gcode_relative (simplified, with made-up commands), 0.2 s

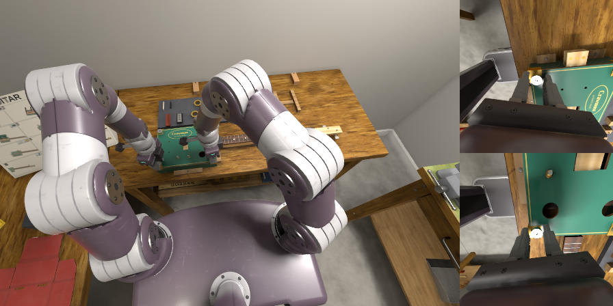R 383 13 68, 0 0 -100, 99 14 0, 30. L 384 227 68, 0 0 -100, 96 -28 0, 30. Base. Camera 7 -7 786, 47 -7 -88, -14 -99 0

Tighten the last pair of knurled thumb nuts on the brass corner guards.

T1 G91 G1 X-0.3 Y-0.4 Z-0.8 A-0.1 B0.0 C18.6 S0.0
T2 G91 G1 X0.0 Y0.1 Z0.0 A-0.2 B-0.1 C18.4 S0.0
